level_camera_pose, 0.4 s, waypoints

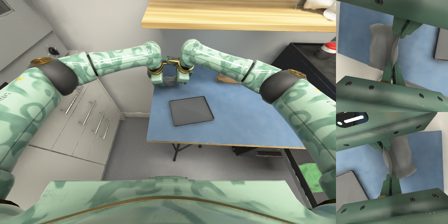R 47 429 461, -20 94 28, -1 -29 96, 3. L -35 438 461, 14 95 28, 0 29 -96, 6. Base. Head 0 58. Camera 1302, 0 85 53, 100 0 0
R512607365480594528499471596003 L491610365514595528500529404006 B500500500 E500500

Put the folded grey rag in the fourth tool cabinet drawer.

R512609365483595524499475597001 L491610365516595527500528404007
